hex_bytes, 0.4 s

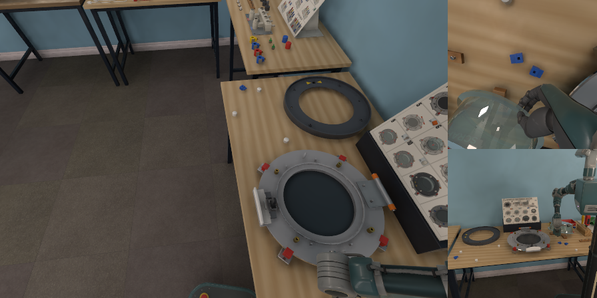R 370 696 -20, 89 31 -35, -28 95 12, 1, tips 18 50 118, 23 67 125, 6 66 124, -10 43 56, -22 42 51. Base. Camera 1598, 0 82 57, 100 0 0

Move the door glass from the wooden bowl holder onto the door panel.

80B6316A25F880C7FDFFF80C81D7F97FA7F48028047F47FA800800800800800800800800800
